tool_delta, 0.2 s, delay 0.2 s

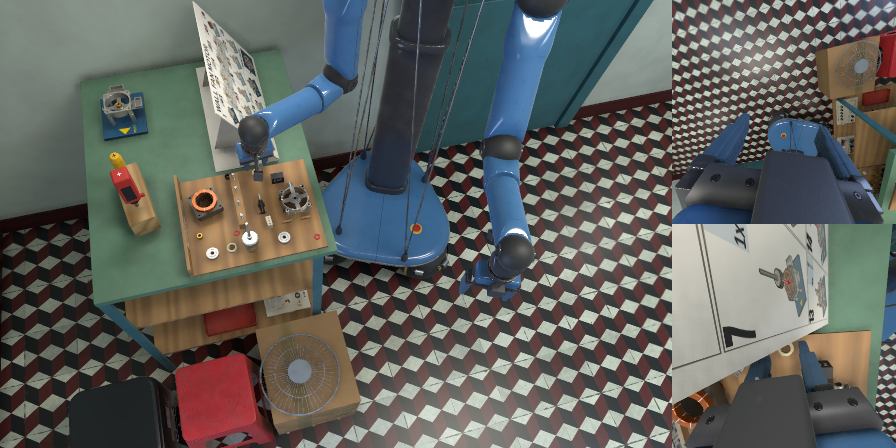R -181 1294 863, -9 97 23, 93 0 36, 41. L 411 1215 453, 0 100 0, -99 0 15, 94. Base. Camera 1356, 4 89 46, 100 -4 0

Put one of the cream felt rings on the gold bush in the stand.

R490500535499501501500 L500500500 B500500500
